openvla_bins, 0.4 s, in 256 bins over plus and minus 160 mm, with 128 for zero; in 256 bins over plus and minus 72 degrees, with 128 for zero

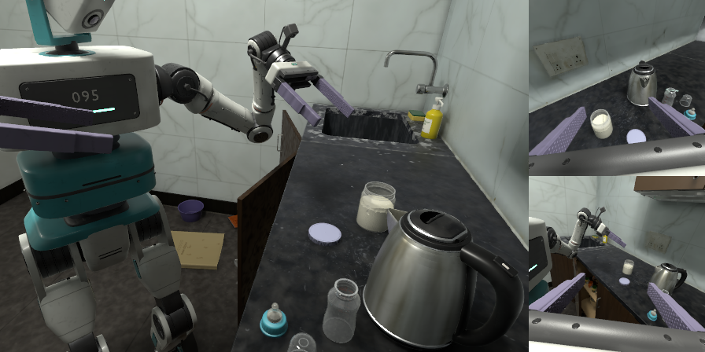R -252 -69 482, 78 4 63, 57 38 -73, 128. L 153 -138 742, 61 72 -33, -68 26 -68, 128. Camera 482, 3 -89 -45

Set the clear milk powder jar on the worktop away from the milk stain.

128 128 128 128 128 128 255 147 188 170 136 109 126 255
